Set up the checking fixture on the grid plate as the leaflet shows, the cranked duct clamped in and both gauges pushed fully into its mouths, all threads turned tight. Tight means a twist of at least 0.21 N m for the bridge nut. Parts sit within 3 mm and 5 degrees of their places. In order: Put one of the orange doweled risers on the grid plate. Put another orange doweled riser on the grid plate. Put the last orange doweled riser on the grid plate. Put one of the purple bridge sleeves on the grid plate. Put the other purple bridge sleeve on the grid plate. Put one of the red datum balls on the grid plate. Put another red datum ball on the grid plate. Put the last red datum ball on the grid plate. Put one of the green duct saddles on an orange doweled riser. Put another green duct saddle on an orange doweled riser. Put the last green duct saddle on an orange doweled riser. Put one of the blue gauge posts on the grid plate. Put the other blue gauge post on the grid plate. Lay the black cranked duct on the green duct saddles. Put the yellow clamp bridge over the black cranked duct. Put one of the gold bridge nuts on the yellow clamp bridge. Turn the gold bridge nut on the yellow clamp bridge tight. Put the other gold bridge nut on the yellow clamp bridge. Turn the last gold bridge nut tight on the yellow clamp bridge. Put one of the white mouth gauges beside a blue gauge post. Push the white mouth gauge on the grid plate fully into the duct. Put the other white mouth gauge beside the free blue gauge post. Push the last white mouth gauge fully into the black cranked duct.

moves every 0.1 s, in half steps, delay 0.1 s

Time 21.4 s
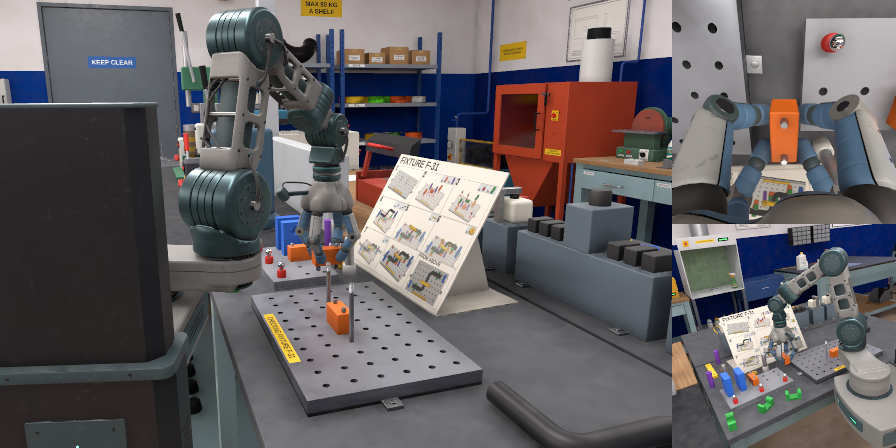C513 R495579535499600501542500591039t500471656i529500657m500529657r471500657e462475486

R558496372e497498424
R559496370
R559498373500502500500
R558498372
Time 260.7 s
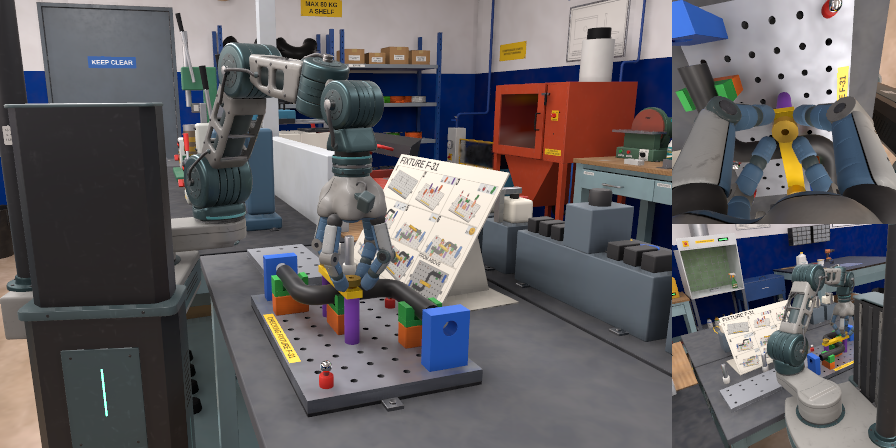C513 R505566457500600500418500557035t500473657i527500657m500527657r473500657e460486512

R500500500500412500500
R500500500500390500500
R500500500501386498500
R500500500501384498500
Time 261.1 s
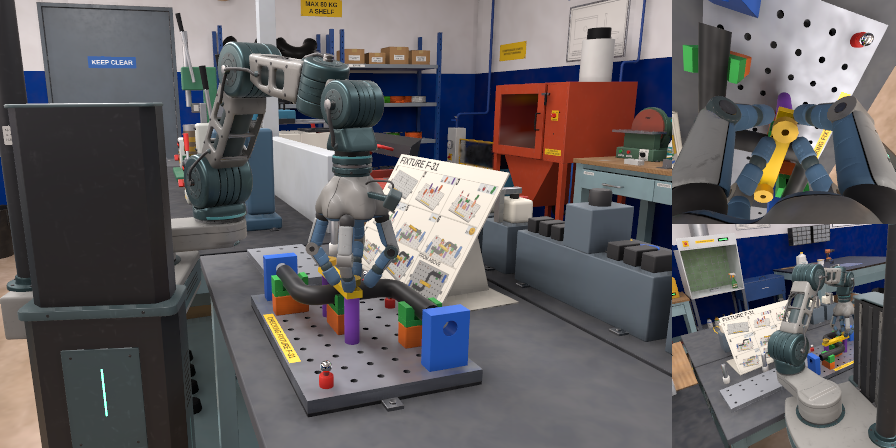C513 R505565457500600500400500508036t500472657i528500657m500527657r473500657e460485512

R500500500500386500500
R500498500500386500500
R500498500500386500500
R498500499500386500500
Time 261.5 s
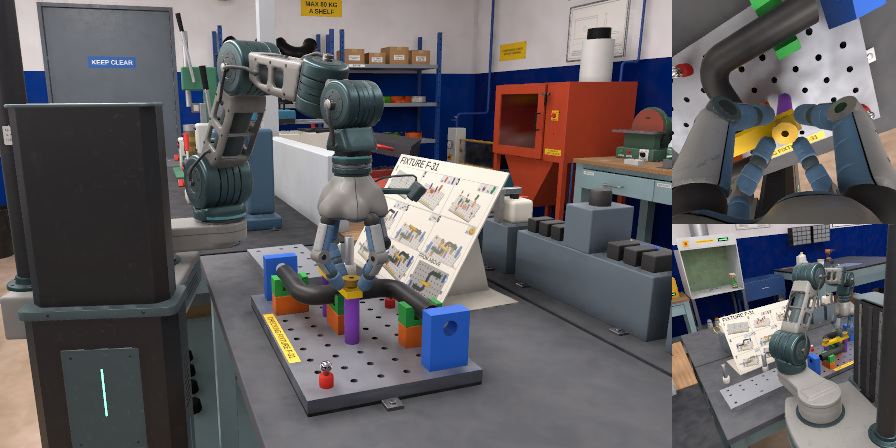C513 R505565457500600500427500431036t500472657i528500657m500527657r473500657e460484511

R499500502500386500500
R500500500500386500500
R500500500500384500500
R500500500500384500500
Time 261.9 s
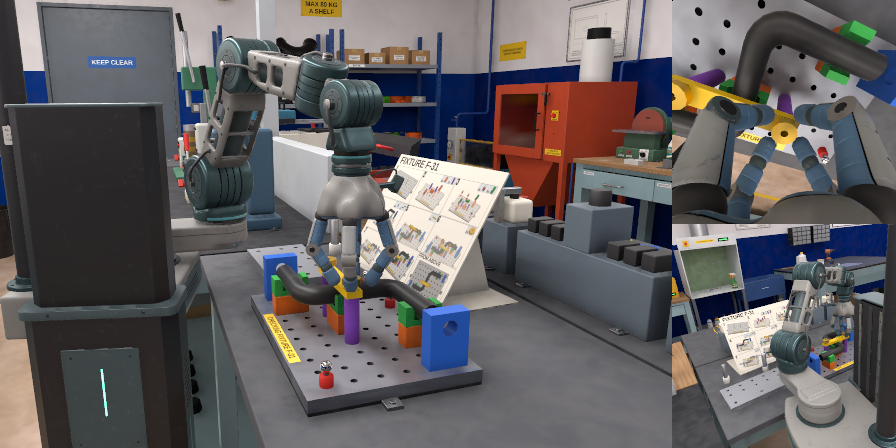C513 R505565457500600500502500400036t500472657i528500657m500527657r473500657e460483511

R500500500500386500500
R500500500500386500500
R500500500500386500500
R500500500500386500500
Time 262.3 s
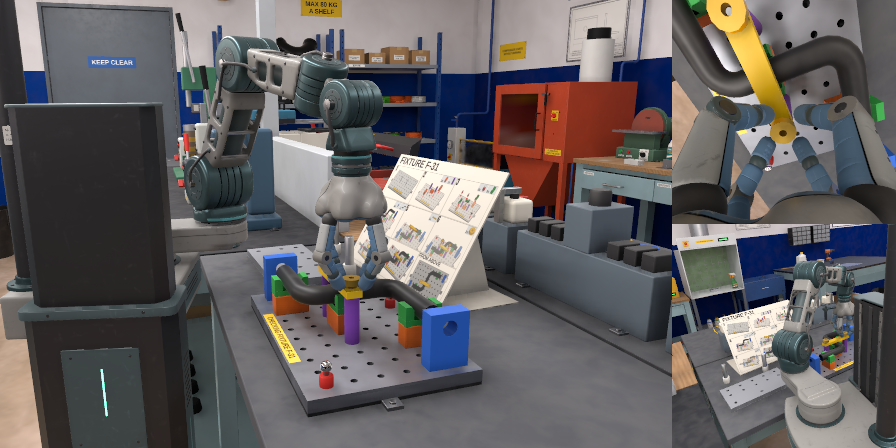C513 R505565457501600500575500434036t500472657i528500657m500527657r473500657e459483510

R500500500500386500500
R500500500500386500500
R499498502500386500500
R500498500500386500500
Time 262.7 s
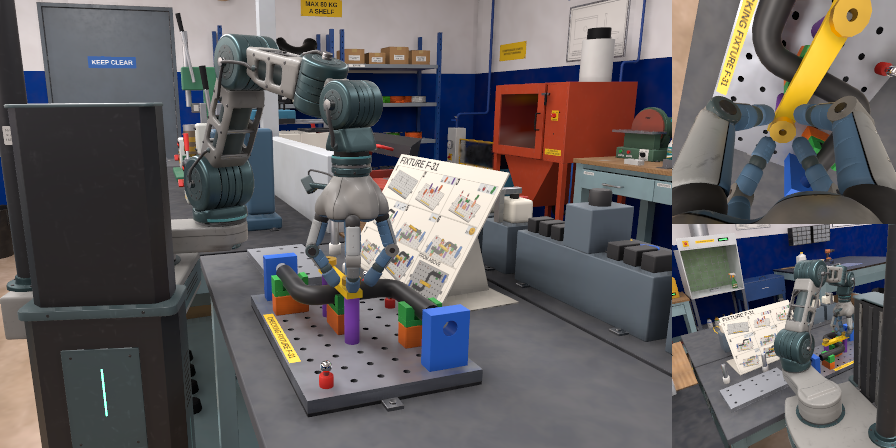C513 R505565457501600500599499512036t500472657i528500657m500527657r473500657e459482510

R500500500500386500500
R500500500500386500500
R500500500500386500500
R500500500498386499500
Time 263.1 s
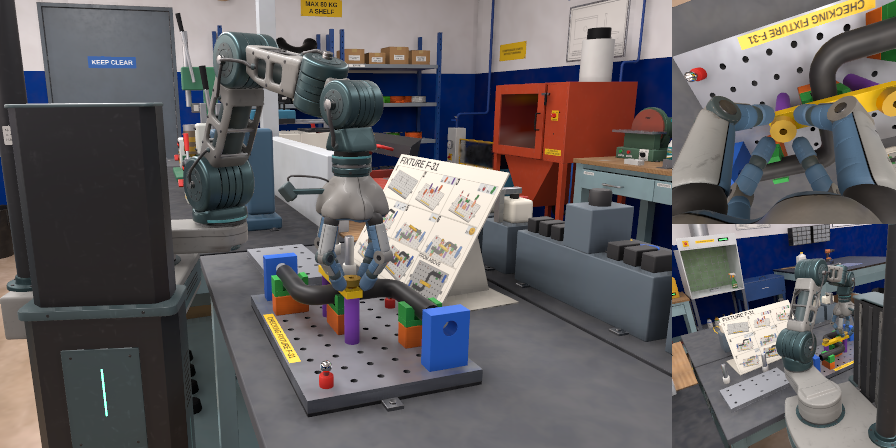C513 R505565457500600500558499581036t500472657i528500657m500527657r473500657e459481509

R500500500500386500500
R499500502500386500500
R500500500500392500500
R500500500500432500500
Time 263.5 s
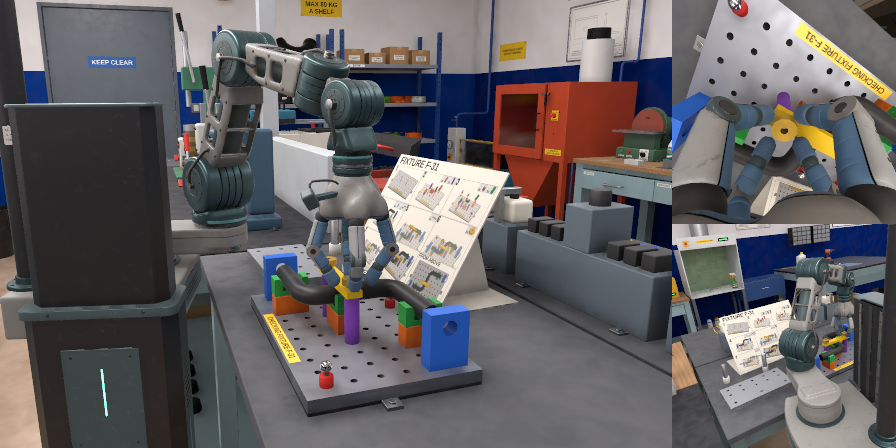C513 R505565457500600500479500598036t500472657i528500657m500527657r473500657e458480508

R498498499500474500500
hold
R500500500
hold
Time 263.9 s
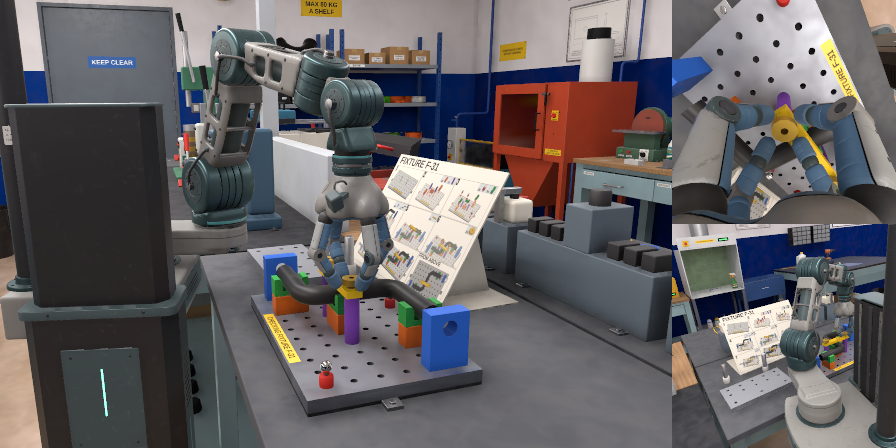C513 R505565457500600500450500587036t500472657i528500657m500527657r473500657e458480508

Rt500504500i495500500m500496500r505500500
R500502500
R500504500t500504500r505500500
Rt500504500i498500500m500496500r505500500
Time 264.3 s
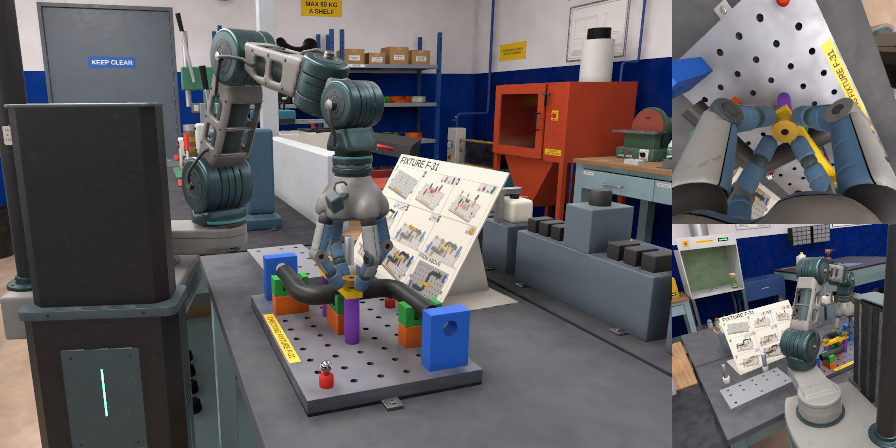C513 R505566457500600500451500587030t500476657i525500658m500525657r476500658e458480508

R499500502500524500500t500504500i501500500m500496500r505500500
R499500502500568500500t500501500i498500500m500499500r501500500
R499500502500602500500t500505498i490500496m500493497r507500496
R498500499500614500500t500510494i483500492m500487493r514500492
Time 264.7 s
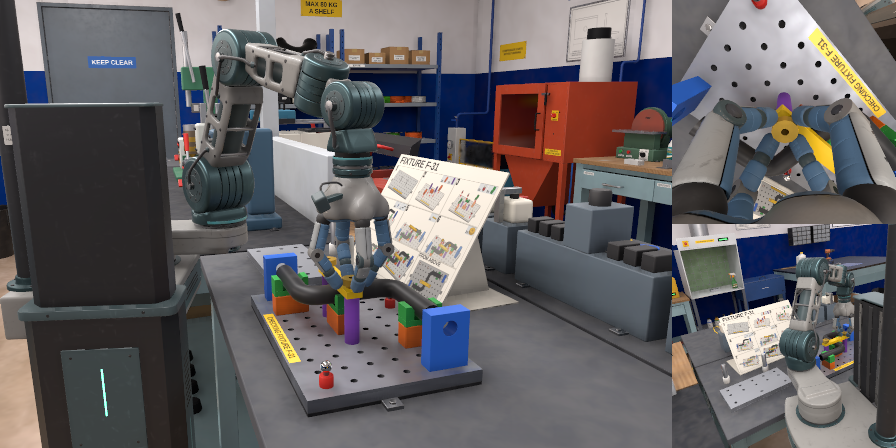C513 R505566457500600500480500598026t500477658i525500658m500522657r479500658e458480508

R500500500500614500500t500513493i480500490m500482491r519500490
R499498502500614500500t500512494i482500491m500484492r517500491
R499498502500614500500
R499498502500616500500r517500491
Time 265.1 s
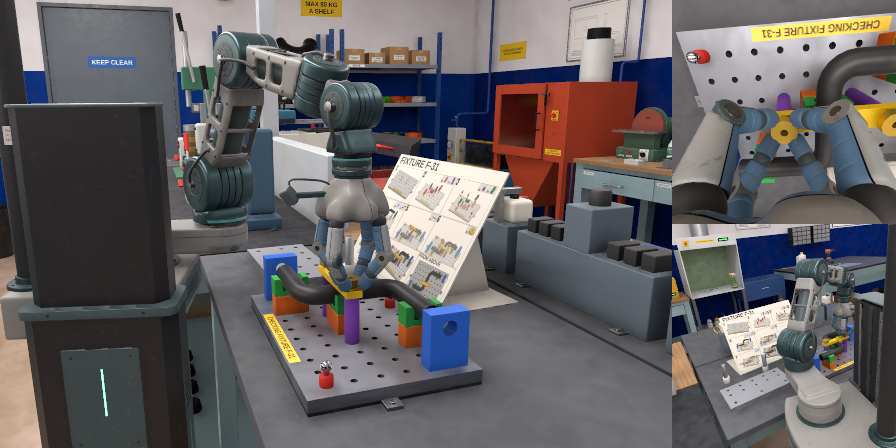C513 R505566457500600500559500581022t500479656i522500657m500520656r481500657e459481509

R499498502500616500500
R499498502500614500500
R499498504500614500500
R501498504500614500500
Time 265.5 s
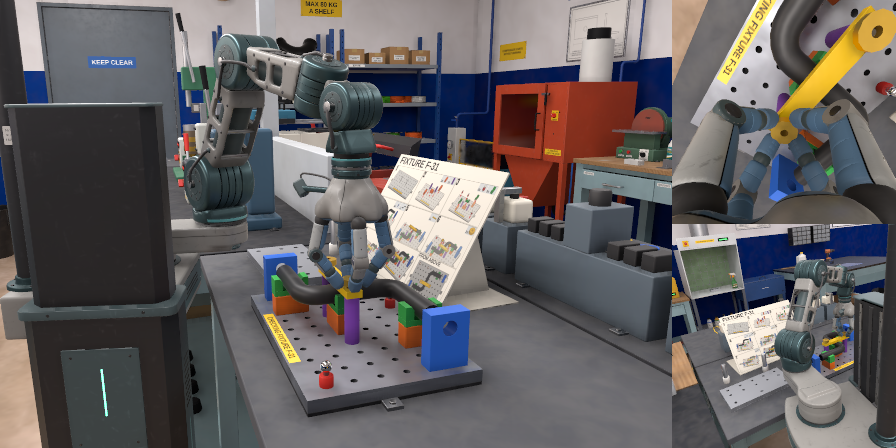C513 R505566456500600500599500510022t500479656i522500657m500520656r480500657e459482509

R501498504500614500500
R501498504500614500500
R501498504500614500500
R503498505502614501500
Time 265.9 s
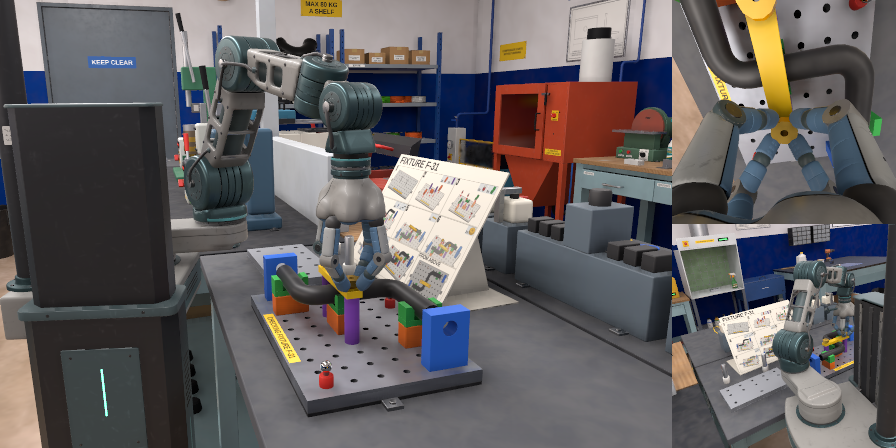C513 R505566456500600500574500433022t500479656i522500657m500520656r480500657e459483510

R503498503500614500500
R503496503500614500500
R503496503500614500500
R503498503500614500500
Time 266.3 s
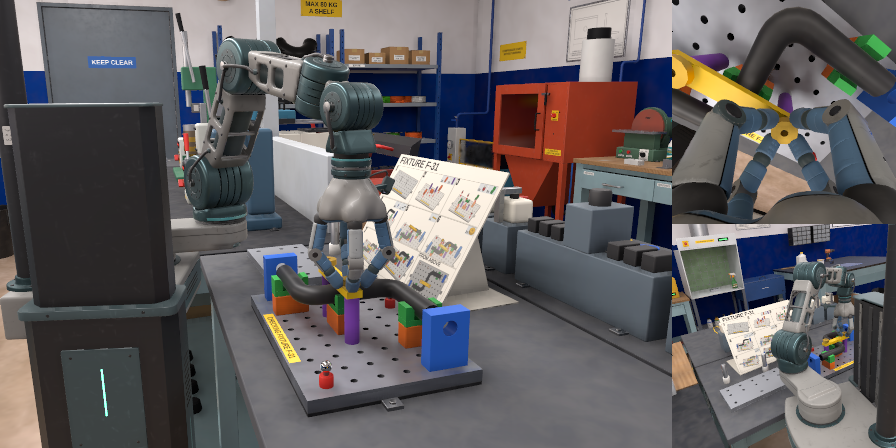C513 R504566457500600500500500400022t500479656i522500657m500520656r480500657e460484510

R503496503498614499500
R503496503498614499500
R504498501499614497500
R504496501499614497500
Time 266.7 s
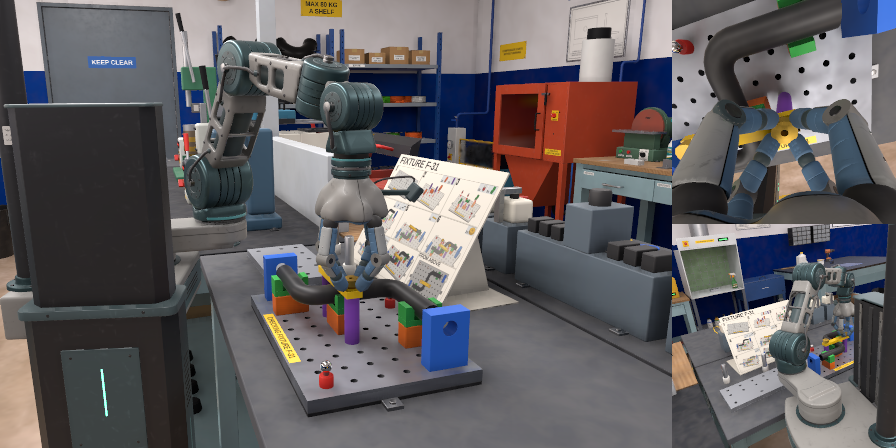C513 R504566457500600500426500432022t500479656i522500657m500520656r481500656e460484511

R504496501500614500500
R504496501500614500500
R504496501498614499500
R502496501498614499500
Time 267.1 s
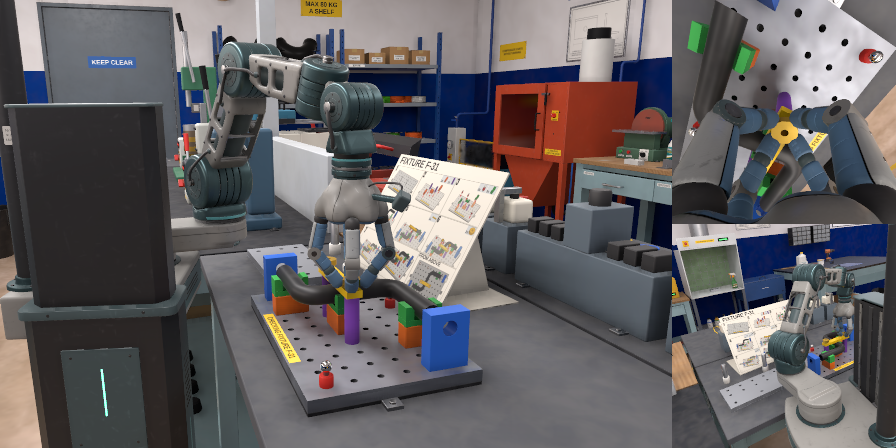C513 R505566457500600501400500509022t500479656i522500657m500520656r481500656e460485511

R503496499498590499500t500506497i491500496m500492496r508500496
R503496499500546500500t500501500i499500500m500500499r499500500
Rt500498500i502500500m500502500r498500500
Rt500496500i504500500m500504500r496500500
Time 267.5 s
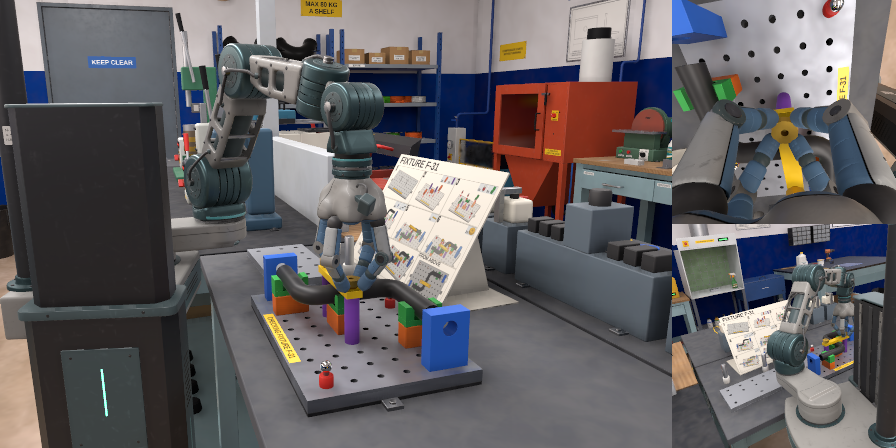C513 R505566457500600501418499557024t500478657i523500657m500522656r479500657e460486511

R500498500498500499500
hold
Rm500501500r497500500
Rt500498500i501500500m500502500r497500500
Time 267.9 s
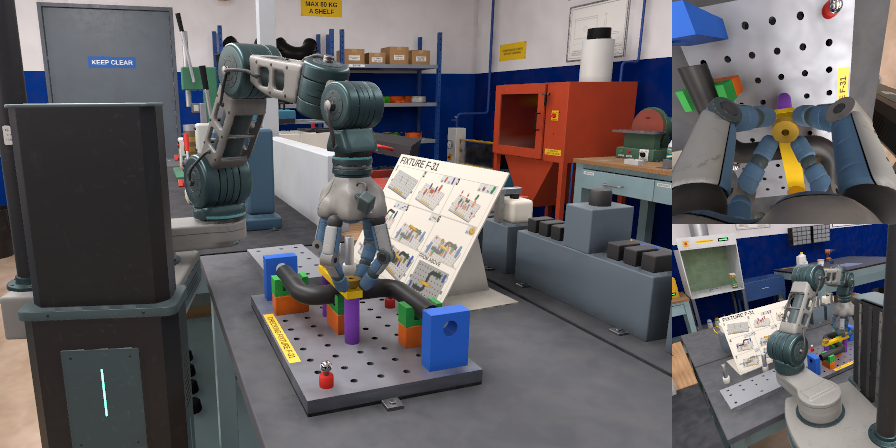C513 R505566457500600500418500557032t500474657i527500657m500525656r475500657e460486512

Rt500498501m500502501r497500501
R499498502i501500500m500502501r497500501
R499498502500476500500m500502501
R500498500500430500500
R500500500500398500500
R500500500502388501500
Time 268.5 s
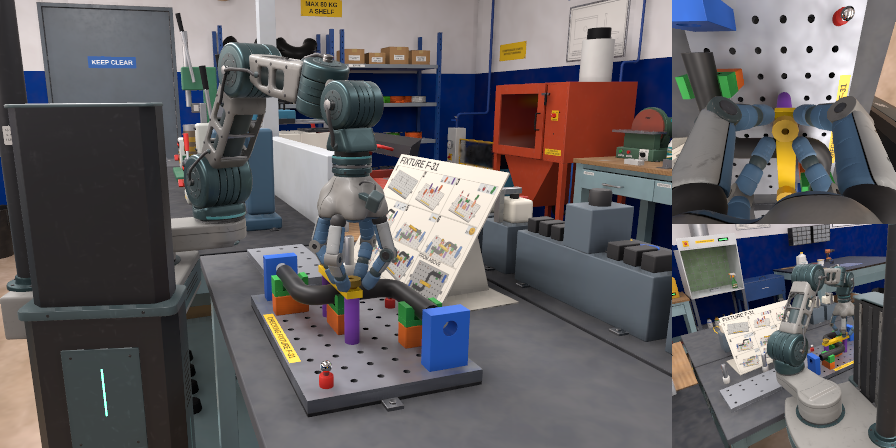C513 R505566457500600500407500537036t500472658i528500657m500527657r473500657e460485512

R500500500502386501500
R500500500501384498500
R500500500501386498500
R498498499500386500500
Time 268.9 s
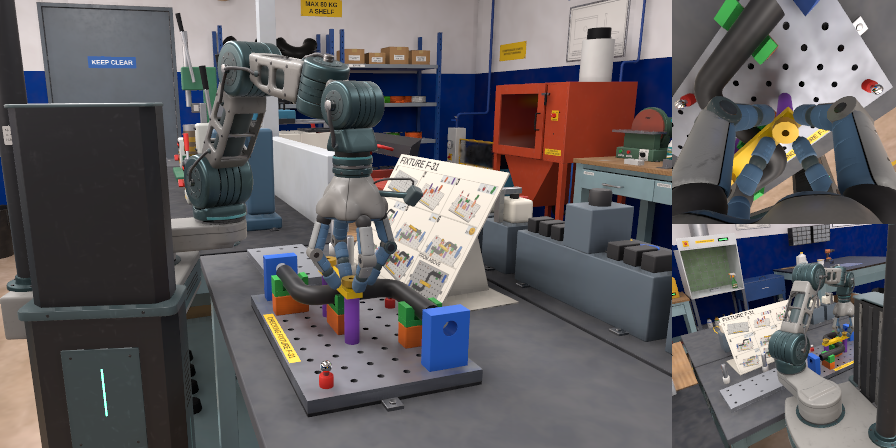C513 R505566457500600500410500457036t500472658i528500657m500528657r472500657e460485511

R500500500500386500500
R500500500500386500500
R500500500500386500500
R500500500500386500500
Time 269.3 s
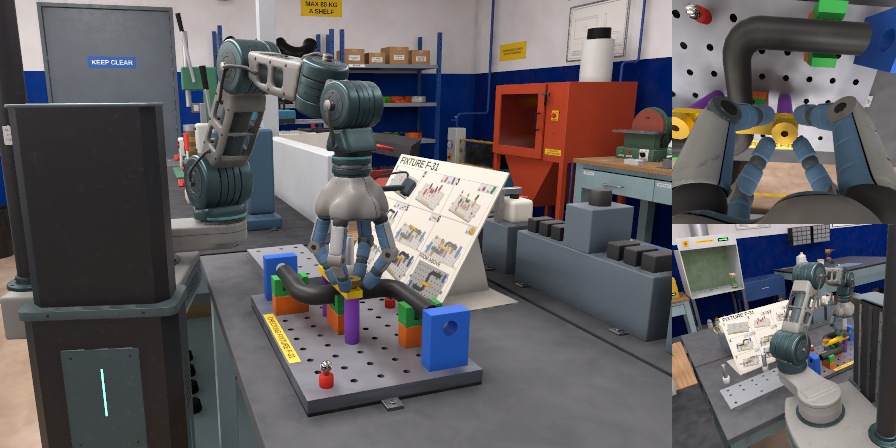C513 R505566457500600500471500404036t500472658i528500657m500528657r472500657e460484511

R500500500500386500500
R500498500500386500500
R500500500500386500500
R500500500500386500500
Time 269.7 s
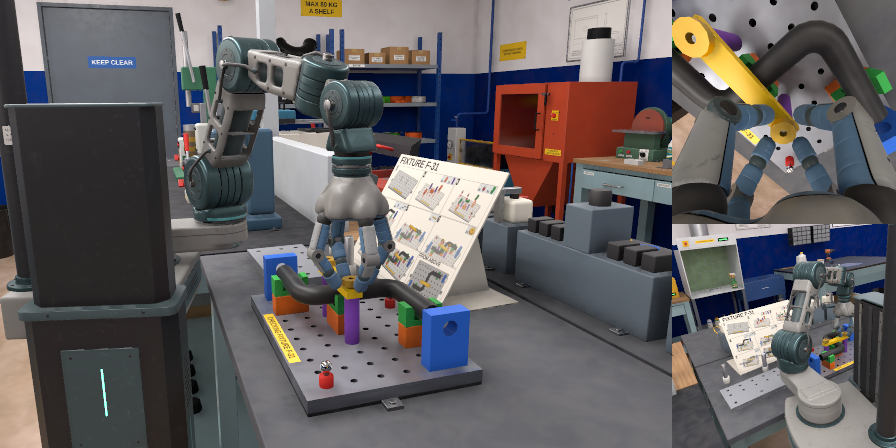C513 R505565457500600500551500414036t500472658i528500657m500528657r472500657e460483511

R500500500500384500500
R500500500500384500500
R498500499500386500500
R500498500500386500500
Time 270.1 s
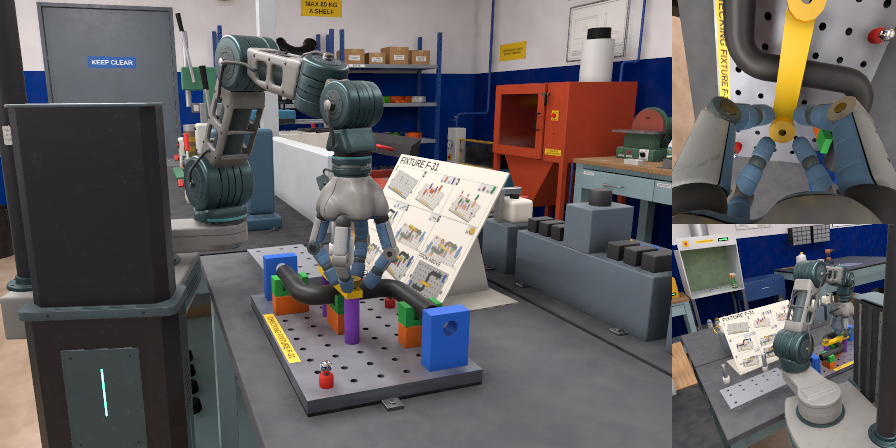C513 R505566457500600500598500481036t500472658i528500657m500528657r472500657e459482510

R500498500500386500500
R499500502500386500500
R499500502500386500500
R500500500500386500500
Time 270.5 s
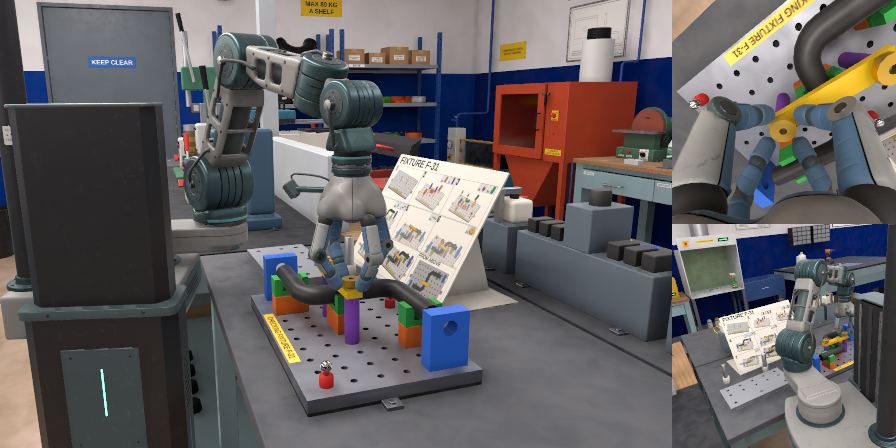C513 R505566457500600500580499560036t500472658i528500657m500528657r472500657e459481509

R500500500500386500500
R500500500500386500500
R500500500500386500500
R500500500500386500500
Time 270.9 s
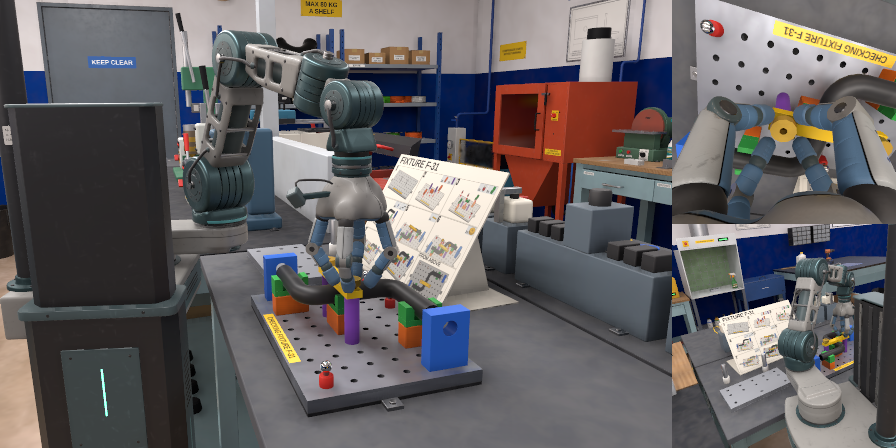C513 R505566457500600500510500599036t500472658i528500657m500528657r472500657e458481508

R500500500500410500500
R500500500501454498500
hold
R498500499500500500500
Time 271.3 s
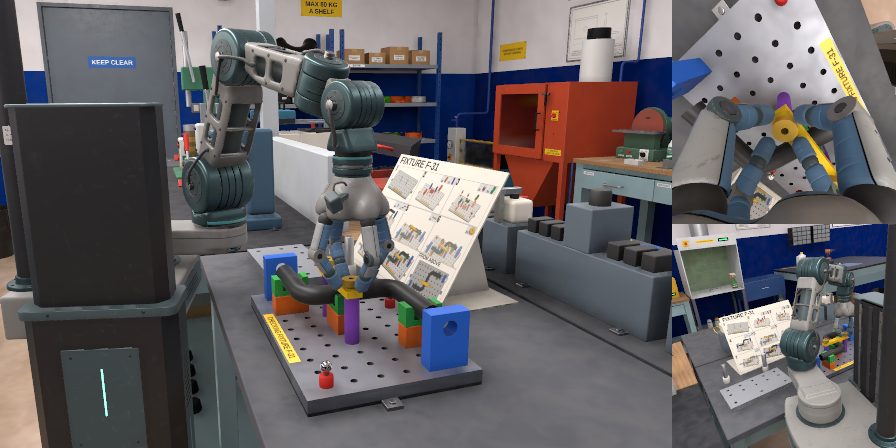C513 R505566457500600500451500587036t500472658i528500657m500528657r472500657e458480508

hold
hold
Rt500505500i496500500m500495500r505500500
hold
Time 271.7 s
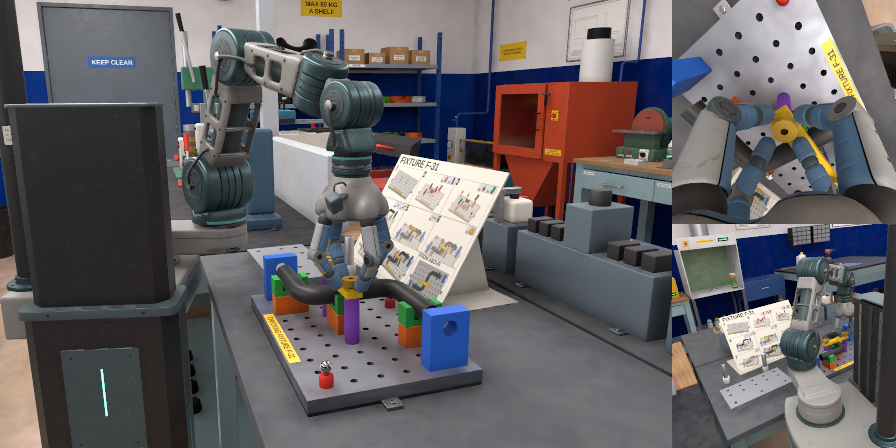C513 R505566457500600500451500587036t500473658i528500657m500528657r472500657e458480508

Rt500505500i496500500m500495500r505500500
Ri496500500m500495500r505500500
Rt500500499i498500500m500495500r505500500
Rt500506497i492500496m500492496r508500496
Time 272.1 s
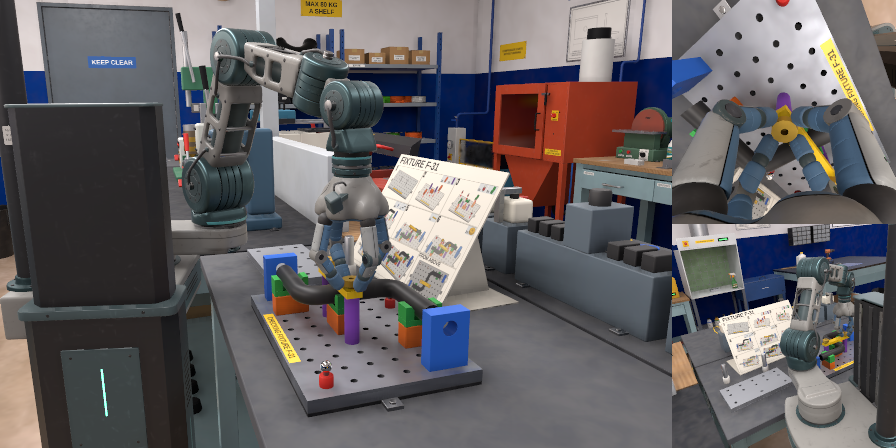C513 R505566457500600500451500587027t500477658i524500658m500523658r478500658e458480508

Rt500512494i484500492m500485492r515500492
Rt500514494i481500490m500482490r518500490
Rr517500491
Rt500512495i483500492
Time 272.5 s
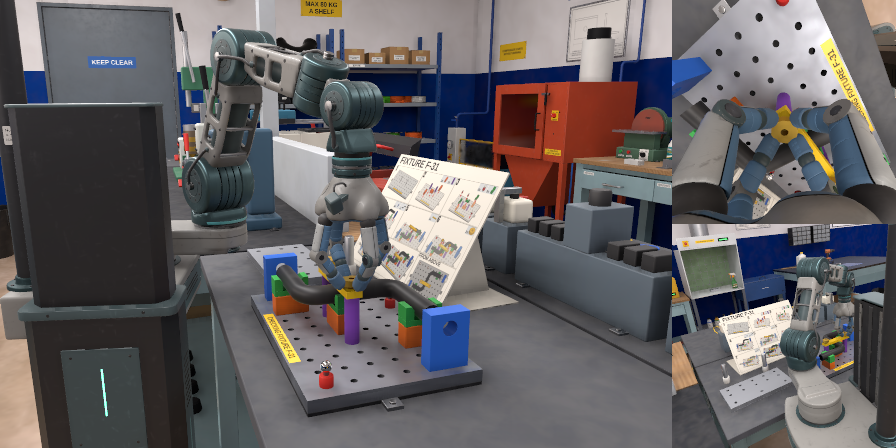C513 R505566457500600500451500587023t500478657i522500656m500521657r480500657e458480508

R500498500500508500500
R500498500500546500500
R500498500498588499500
R499498502498608499500t500512494i482500491m500482490r517500491
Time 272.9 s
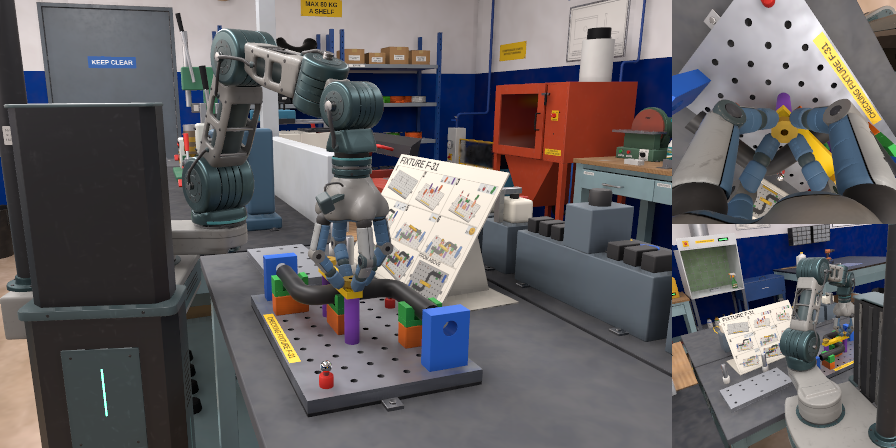C513 R505566457500600500471500596023t500479657i522500656m500521657r480500657e458480508

R499498502500614500500t500514493i479500489m500479488r520500489
R499498502502614501500t500516492i477500488m500477487r522500487
R499498502500614500500t500517492i476500487m500476486r524500486
R499498502500614500500
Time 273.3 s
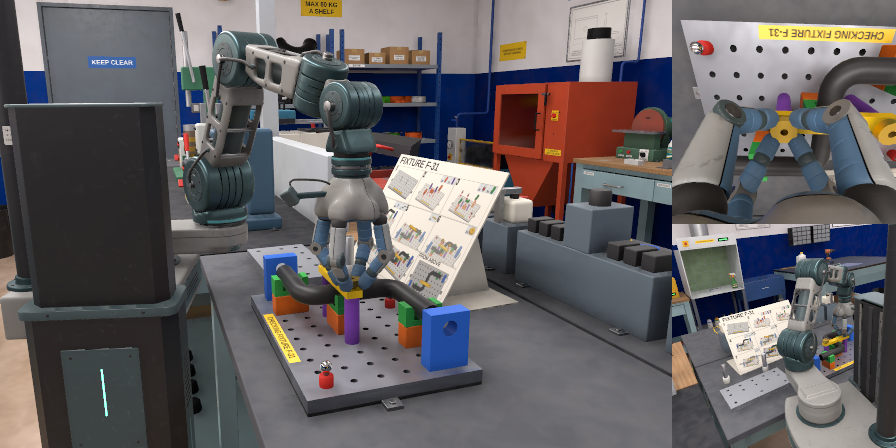C513 R505566457500600500551500586022t500479657i522500656m500520657r480500657e459481509

R499498502500616500500
R501498503502614501500
R501496503500614500500
R501498503500614500500
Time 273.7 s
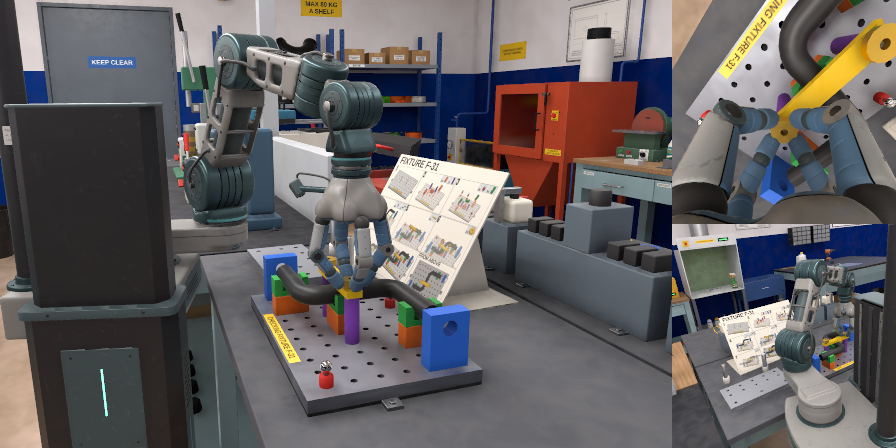C513 R505566456500600500598500520022t500479657i521500656m500520657r480500656e459482509

R501498503500614500500
R501496503500614500500
R501496503500614500500
R501496503500614500500
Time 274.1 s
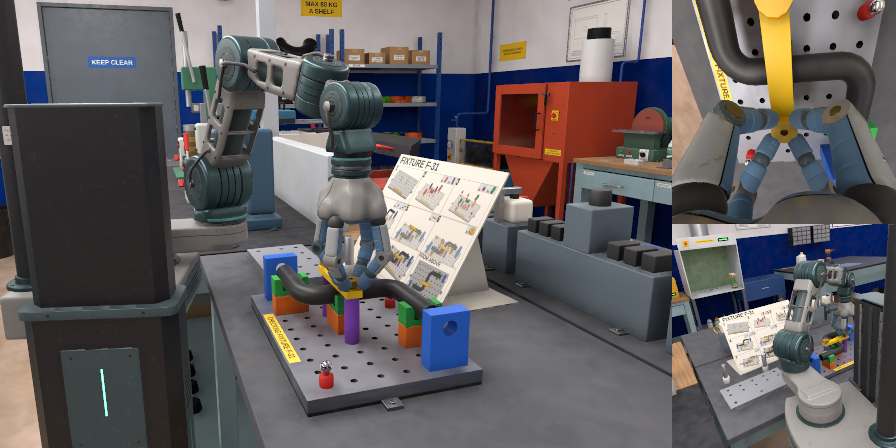C513 R505566456500600500581500441022t500479657i521500656m500520657r480500657e459483510

R503496503500614500500
R503496503500614500500
R503496503500614500500
R503496503498614499500
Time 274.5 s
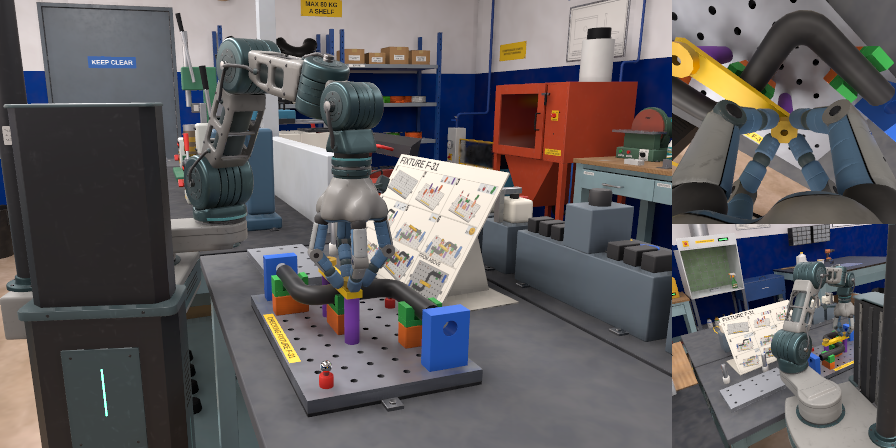C513 R505566457500600500511500401022t500479657i521500656m500520657r480500657e460484510

R503496503498614499500
R503496503499614497500
R502496501501614498500
R502496501500614500500
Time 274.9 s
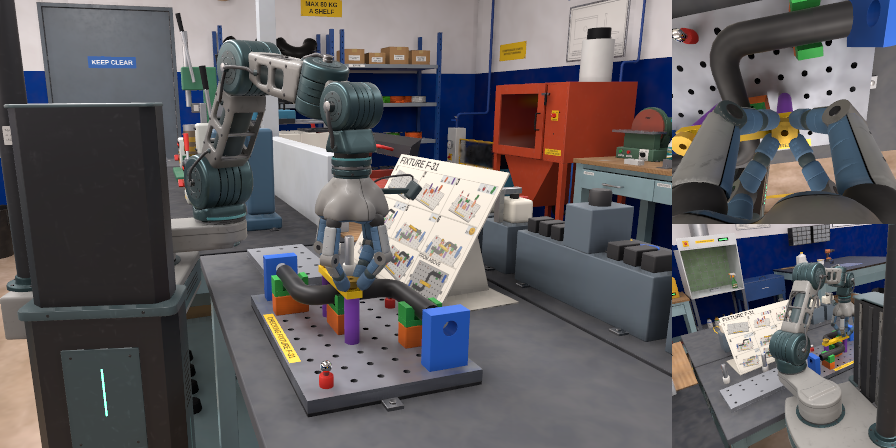C513 R505566457500600500434500425021t500480656i521500656m500521657r480500656e460484511

R502496501500616500500t500514493i477499487m500474485r524499486
R502496501498616499500
R502498501498612499500
R500500500500482500500
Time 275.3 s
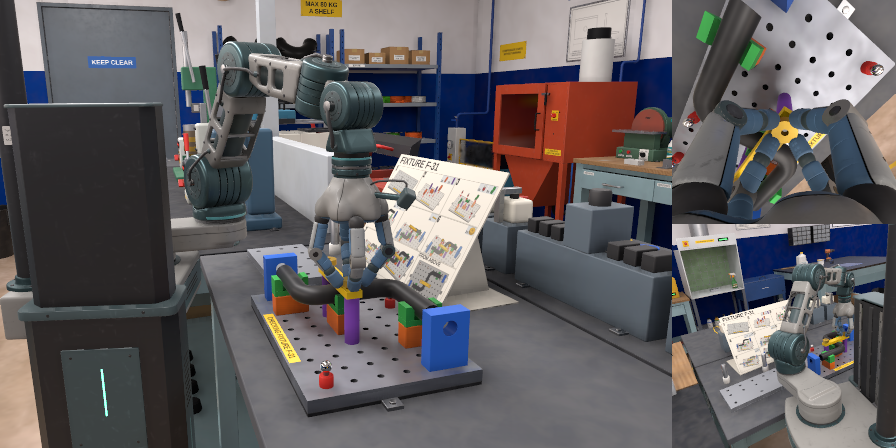C513 R505566457500600500400500496022t500480656i521500656m500521657r480500656e460485511

hold
hold
hold
hold
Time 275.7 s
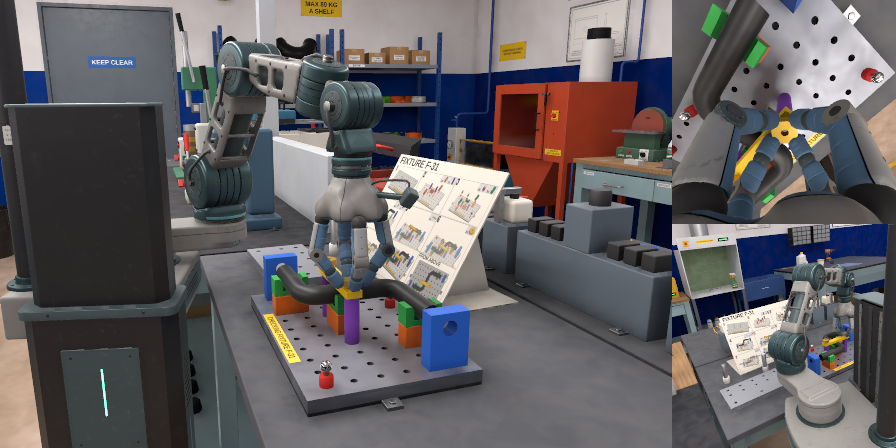C513 R505566457500600500402500479021t500480656i521500656m500521657r480500656e460485511

hold
R500500500500500500500
R500500500500516500500
R500500500500534500500
R500500500500542500500
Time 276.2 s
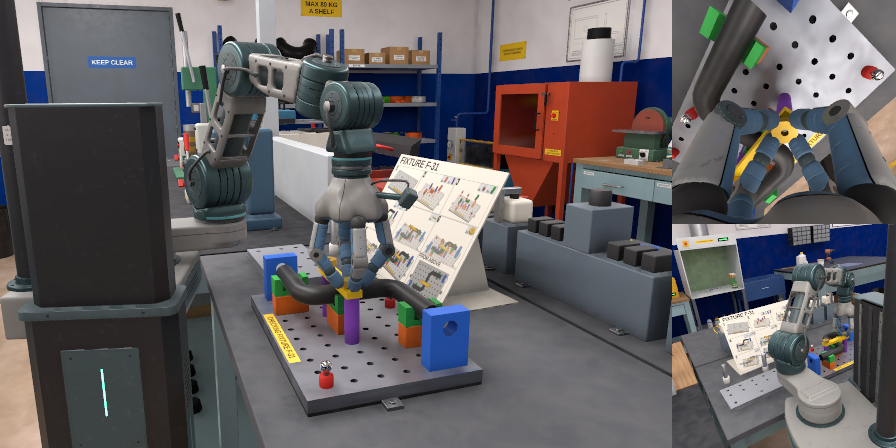C513 R505566457500600500401500484021t500480656i521500656m500521657r480500656e460485511

R500500500500538500500
R500500500500524500500
hold
hold
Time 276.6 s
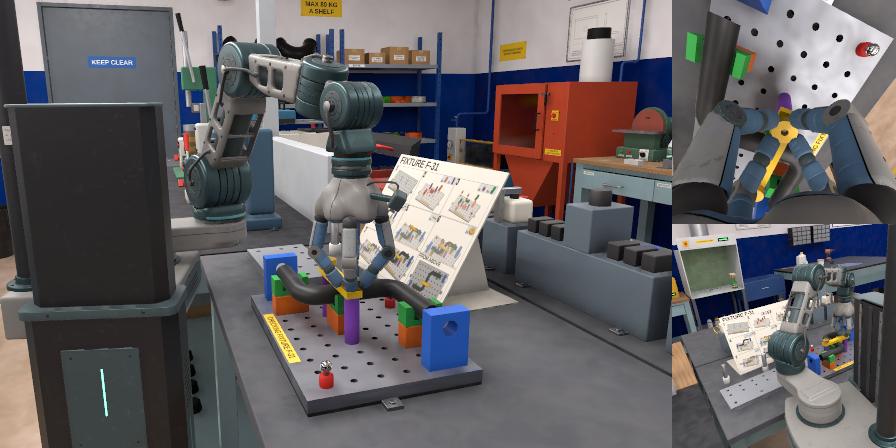C513 R505566457500600500400500508022t500480656i521500656m500521657r480500656e460485511

Rt500511495i482500491m500480489r518500490
Rt500504498i494500497m500493497r506500497
Rt500499500i501500500m500501500r499500500
Rt500497500i503500500m500503500r497500500
Rt500495500i505500500m500505500r495500500
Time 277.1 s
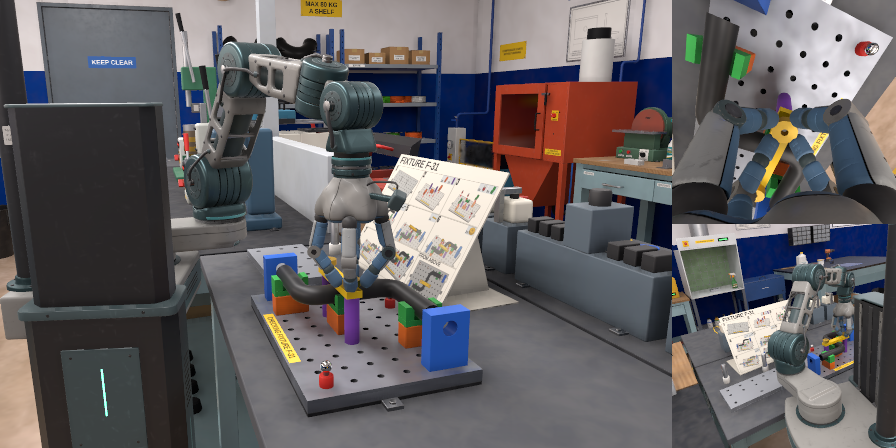C513 R505566457500600500400500508025t500478657i523500657m500523657r478500657e460485511

Rt500482500i518500500m500517500r482500500
Rm500517500r482500500
Ri512500500m500512500r487500500
Rt500496500i504500500r495500500
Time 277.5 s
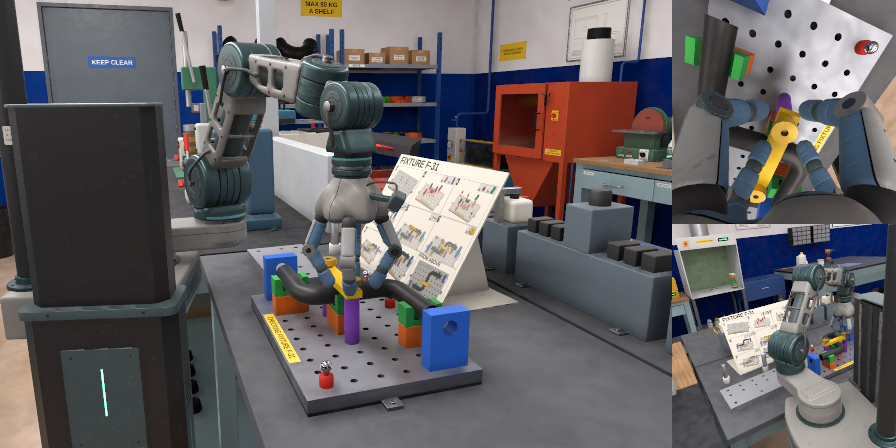C513 R505566457500600500400500510056t500462657i538500657m500537657r463500657e460485511

hold
R500496500
R499478502500498500500
R503458505500492500500
R511452520500474500500
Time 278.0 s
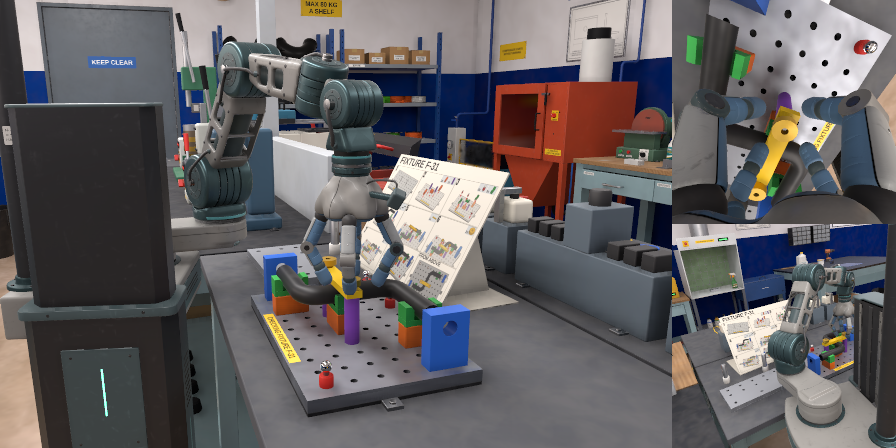C513 R505564457500600500400500509060t500460657i539500657m500540657r460500657e460485512

R520458536500456500500
R528472551500442500500
R530486559500436500500
R530500559500438500500
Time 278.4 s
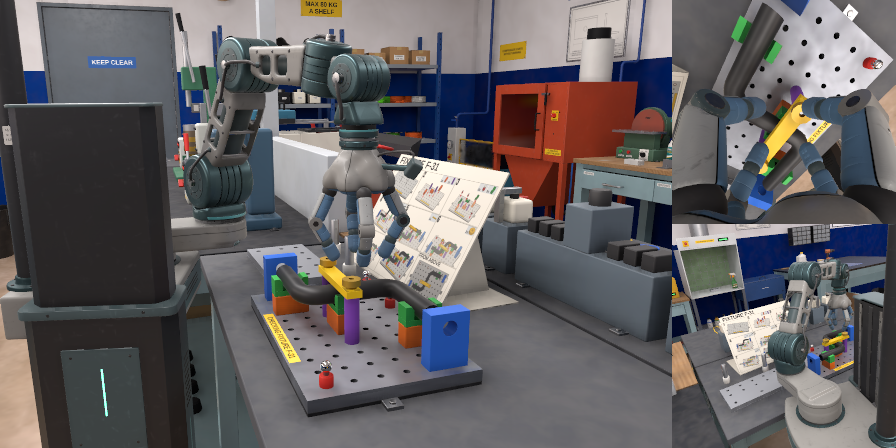C513 R509556464500600500402500481060t500460657i539500657m500540657r460500657e459483516

R531504556500444500500
R522512543502458501500
R514516529502474501500
R507512513500488500500
